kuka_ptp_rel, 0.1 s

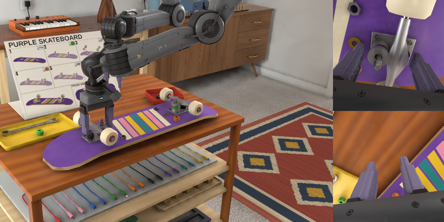R joints -14 2 -12 109 -12 -95 -23, 336 -161 881, 0 0 -100, -73 69 0, 40. L joints 29 -8 -28 47 -27 -74 -35, 512 12 819, 0 0 -100, 100 2 0, 79. Torso joints 663. Base. Camera 1129 1054 1411, -60 -69 -40, -76 64 4

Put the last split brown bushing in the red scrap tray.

L: PTP_REL {A1 -0.12, A2 0.09, A3 0.02, A4 0.22, A5 -0.09, A6 -0.09, A7 0.02}
L: GRIP(38.8)
